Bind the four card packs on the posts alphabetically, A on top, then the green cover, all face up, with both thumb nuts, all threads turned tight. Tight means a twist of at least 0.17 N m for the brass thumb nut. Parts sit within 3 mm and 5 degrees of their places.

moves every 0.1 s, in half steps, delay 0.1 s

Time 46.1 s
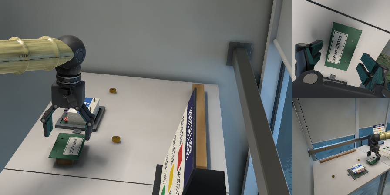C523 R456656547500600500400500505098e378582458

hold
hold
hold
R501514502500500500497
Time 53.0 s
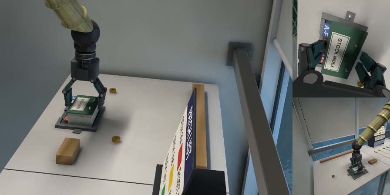C523 R460660607500600500599500489092e406518541

hold
R500478500e489498485
R500456504500494500495e481496474
R506446522500470500500e494508469
R514454540498440501493e517524470
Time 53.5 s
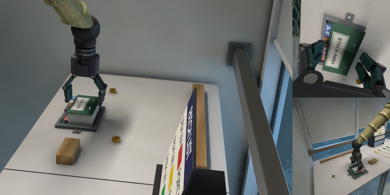C523 R460655608500600500600500491090e403517538

R522474554499420503500e544538477
R521492562499410503494e564546487
R520502564500408500500e569550495
R522502563500406500495e567552501
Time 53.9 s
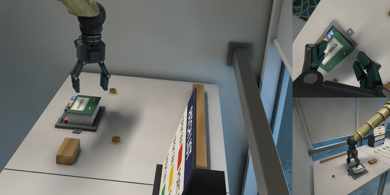C523 R464648618500600499590501544076e411524533

R522500563501406502500e565552505
R519502563501406502495e562552508
R519502563500406500500e561552514
R519502563500406500495e559550519
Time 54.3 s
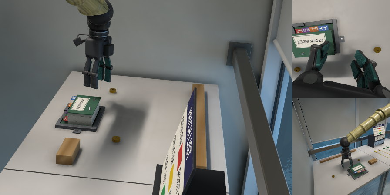C523 R468648632500600499538501592065e426535535

R520502564501406502500e557550523
R521504566501408502495e555552528
R523512570500408500500e557556539
R525522573500412500500e555556549
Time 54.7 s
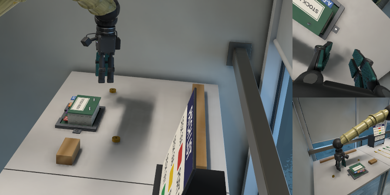C523 R473649646500600500468500595054e439547540

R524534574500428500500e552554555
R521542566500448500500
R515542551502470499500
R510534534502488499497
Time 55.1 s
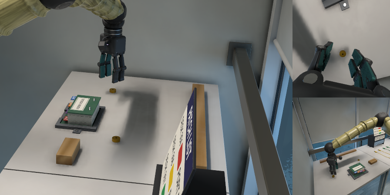C523 R478654660500600499426500568055e450558552

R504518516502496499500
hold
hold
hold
